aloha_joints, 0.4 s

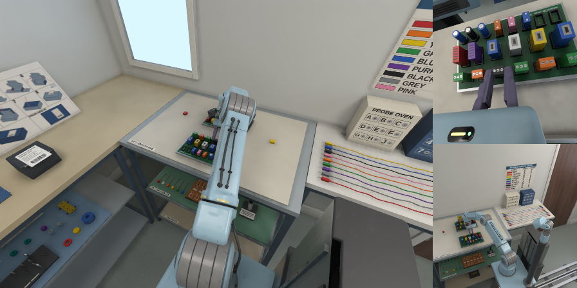R joints 78 63 18 60 -47 137 -26, 285 -475 47, -2 80 -60, 100 2 -1, 19. Torso joints 484. Base. Head -63 43. Camera -23 112 626, 33 -65 -68, -89 -45 0
[1.360, 1.103, 0.316, 1.050, -0.822, 2.399, -0.445, 0.26, 0.484, 0.000, 0.000, 0.000, -1.099, 0.751]

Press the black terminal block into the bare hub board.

[1.360, 1.095, 0.316, 1.061, -0.815, 2.380, -0.442, 0.47, 0.483, 0.000, 0.000, 0.000, -1.098, 0.750]
